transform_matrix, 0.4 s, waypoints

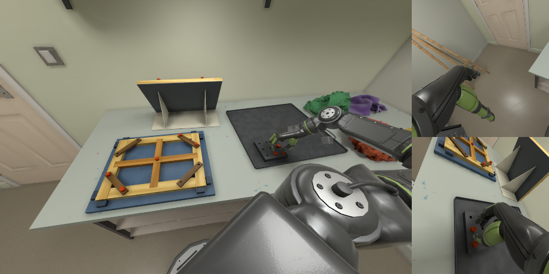R 193 -565 65, -1 0 -100, 87 50 -1, 19, tips 15 29 124, 24 64 125, 6 64 125, -10 40 66, -22 39 60. L 296 448 422, 0 0 -100, -82 -57 0, 96, tips 15 12 123, 21 -106 124, 4 -106 125, -13 -107 122, -28 -104 102. Base. Head -38 45. Camera 82 -51 548, 56 -44 -71, -62 -78 0
right matrix: -0.497 0.868 -0.006 0.193 0.868 0.497 -0.003 -0.565 0.000 -0.007 -1.000 0.065; gripper: 0.019; thumb: 0.015 0.029 0.124; index: 0.024 0.064 0.125; middle: 0.006 0.064 0.125; ring: -0.010 0.040 0.066; little: -0.022 0.039 0.060
left matrix: 0.575 -0.818 0.003 0.296 -0.818 -0.575 -0.003 0.448 0.005 0.000 -1.000 0.422; gripper: 0.096; thumb: 0.015 0.012 0.123; index: 0.021 -0.106 0.124; middle: 0.004 -0.106 0.125; ring: -0.013 -0.107 0.122; little: -0.028 -0.104 0.102
base: 0.000 0.000 0.000
head: -0.670 0.786

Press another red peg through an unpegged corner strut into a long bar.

right matrix: -0.497 0.868 -0.006 0.195 0.868 0.497 -0.004 -0.563 0.000 -0.007 -1.000 0.064; index: 0.024 0.063 0.125; little: -0.021 0.039 0.059
left matrix: 0.575 -0.818 0.002 0.296 -0.818 -0.575 -0.004 0.448 0.004 0.000 -1.000 0.422
